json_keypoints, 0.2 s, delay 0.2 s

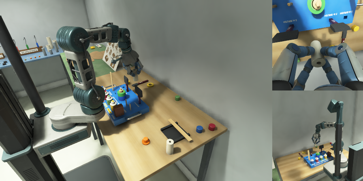R 527 74 229, 27 11 -96, 74 60 28, 27, tips 0 -23 158, 22 0 157, 0 24 158, -23 0 158. Base. Camera 132 -776 676, 35 77 -53, 88 -46 -8
{"arm": {"points": [494.5, 60.4, 343.2, 509.6, 59.7, 221.9, 544.9, 88.3, 235.4], "thumb": [0.0, -22.8, 157.5], "index": [22.3, 0.0, 156.5], "middle": [0.0, 23.7, 157.7], "ring": [-22.7, 0.0, 157.6]}, "base": [0.0, 0.0, 0.000]}

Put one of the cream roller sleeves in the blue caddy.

{"arm": {"points": [431.6, -8.0, 371.8, 451.0, -5.2, 252.3, 475.5, 14.6, 261.2], "thumb": [0.0, -9.8, 151.6], "index": [6.5, 0.0, 148.7], "middle": [0.0, 3.9, 148.7], "ring": [-3.8, 0.0, 148.7]}}
